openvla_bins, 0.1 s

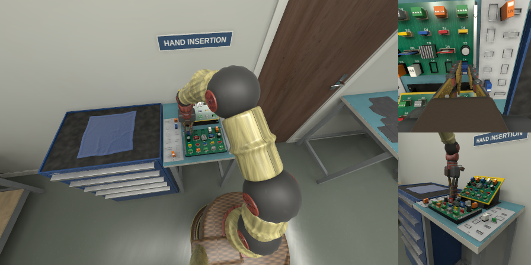R -68 -9 924, 0 56 83, -99 11 -8, 15. Camera 821, 0 -55 -83

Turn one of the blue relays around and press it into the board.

127 127 127 129 128 128 56
